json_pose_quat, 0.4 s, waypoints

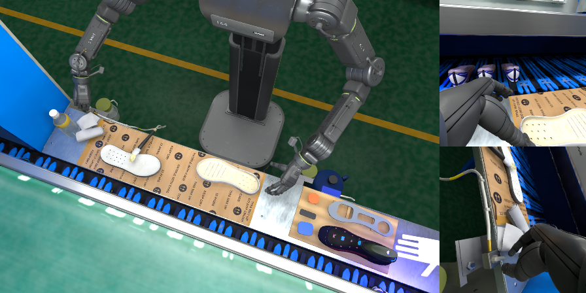R 369 -585 34, 19 -30 -93, 85 53 0, 7, tips 12 25 104, 13 53 105, 5 36 63, -8 34 56, -18 33 50. L 435 223 136, 10 -66 -74, -99 -14 0, 81, tips 13 11 103, 18 -88 105, 4 -90 106, -10 -90 102, -24 -88 86. Base. Camera 781 188 1252, -33 -14 -93, -34 94 -2
{"right": {"position": [0.369, -0.585, 0.034], "rotation": [0.159, 0.476, 0.861, -0.088], "gripper": 0.007, "thumb": [0.012, 0.025, 0.104], "index": [0.013, 0.053, 0.105], "middle": [0.005, 0.036, 0.063], "ring": [-0.008, 0.034, 0.056], "little": [-0.018, 0.033, 0.050]}, "left": {"position": [0.435, 0.223, 0.136], "rotation": [0.234, 0.705, -0.612, 0.271], "gripper": 0.081, "thumb": [0.013, 0.011, 0.103], "index": [0.018, -0.088, 0.105], "middle": [0.004, -0.090, 0.106], "ring": [-0.010, -0.090, 0.102], "little": [-0.024, -0.088, 0.086]}, "base": [0.000, 0.000, 0.000]}

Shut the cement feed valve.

{"right": {"position": [0.369, -0.585, 0.013], "rotation": [0.159, 0.476, 0.860, -0.089], "thumb": [0.013, 0.026, 0.105], "index": [0.012, 0.053, 0.105], "little": [-0.018, 0.034, 0.050]}, "left": {"position": [0.436, 0.223, 0.136], "index": [0.018, -0.089, 0.105], "middle": [0.004, -0.089, 0.106]}}
